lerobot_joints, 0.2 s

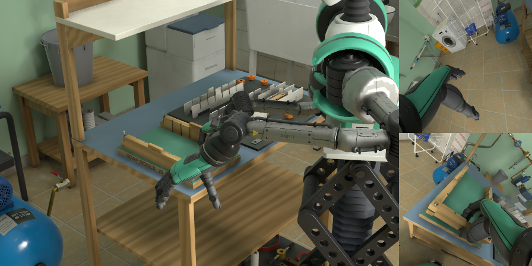R joints 4 12 -37 114 -24 -93 64, 405 -101 871, 3 0 -100, 87 -50 2, 26, tips 15 26 124, 23 67 125, 7 68 125, -10 40 66, -22 39 60. L joints 88 119 -90 129 82 -50 13, 336 449 1069, 0 0 -100, -100 0 0, 96, tips 15 12 123, 21 -106 124, 4 -106 125, -13 -107 122, -28 -104 102. Torso joints 352. Base. Camera 46 1548 1833, 21 -86 -47, -98 -22 -3
{"right_j1.pos": 4.3, "right_j2.pos": 12.4, "right_j3.pos": -36.7, "right_j4.pos": 114.3, "right_j5.pos": -23.6, "right_j6.pos": -92.5, "right_j7.pos": 64.0, "right_grip.pos": 27, "right_thumb_x.pos": 15.0, "right_thumb_y.pos": 26.2, "right_thumb_z.pos": 124.2, "right_index_x.pos": 23.3, "right_index_y.pos": 67.2, "right_index_z.pos": 125.2, "right_middle_x.pos": 6.6, "right_middle_y.pos": 67.5, "right_middle_z.pos": 125.1, "right_ring_x.pos": -10.2, "right_ring_y.pos": 39.9, "right_ring_z.pos": 65.7, "right_little_x.pos": -21.7, "right_little_y.pos": 39.2, "right_little_z.pos": 59.5, "left_j1.pos": 88.2, "left_j2.pos": 119.2, "left_j3.pos": -89.7, "left_j4.pos": 128.9, "left_j5.pos": 82.0, "left_j6.pos": -50.1, "left_j7.pos": 12.7, "left_grip.pos": 100, "left_thumb_x.pos": 15.1, "left_thumb_y.pos": 12.0, "left_thumb_z.pos": 123.1, "left_index_x.pos": 21.1, "left_index_y.pos": -105.7, "left_index_z.pos": 124.2, "left_middle_x.pos": 4.0, "left_middle_y.pos": -106.2, "left_middle_z.pos": 125.3, "left_ring_x.pos": -12.5, "left_ring_y.pos": -106.9, "left_ring_z.pos": 121.5, "left_little_x.pos": -28.1, "left_little_y.pos": -104.4, "left_little_z.pos": 102.2, "t1.pos": 352.3, "forward.pos": 0.0, "left.pos": 0.0, "turn_left.pos": 0.0}

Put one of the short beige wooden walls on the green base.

{"right_j1.pos": 8.6, "right_j2.pos": 11.3, "right_j3.pos": -39.8, "right_j4.pos": 111.1, "right_j5.pos": -22.9, "right_j6.pos": -94.9, "right_j7.pos": 66.3, "right_grip.pos": 27, "right_thumb_x.pos": 14.3, "right_thumb_y.pos": 25.7, "right_thumb_z.pos": 124.2, "right_index_x.pos": 23.2, "right_index_y.pos": 67.3, "right_index_z.pos": 125.2, "right_middle_x.pos": 6.5, "right_middle_y.pos": 67.6, "right_middle_z.pos": 125.1, "right_ring_x.pos": -10.2, "right_ring_y.pos": 39.9, "right_ring_z.pos": 65.3, "right_little_x.pos": -21.4, "right_little_y.pos": 39.1, "right_little_z.pos": 59.2, "left_j1.pos": 88.2, "left_j2.pos": 119.1, "left_j3.pos": -89.6, "left_j4.pos": 128.8, "left_j5.pos": 82.1, "left_j6.pos": -50.2, "left_j7.pos": 12.7, "left_grip.pos": 100, "left_thumb_x.pos": 15.1, "left_thumb_y.pos": 12.0, "left_thumb_z.pos": 123.1, "left_index_x.pos": 21.1, "left_index_y.pos": -105.7, "left_index_z.pos": 124.2, "left_middle_x.pos": 4.0, "left_middle_y.pos": -106.2, "left_middle_z.pos": 125.3, "left_ring_x.pos": -12.5, "left_ring_y.pos": -106.9, "left_ring_z.pos": 121.5, "left_little_x.pos": -28.1, "left_little_y.pos": -104.4, "left_little_z.pos": 102.2, "t1.pos": 351.6, "forward.pos": 0.0, "left.pos": 0.0, "turn_left.pos": 0.0}
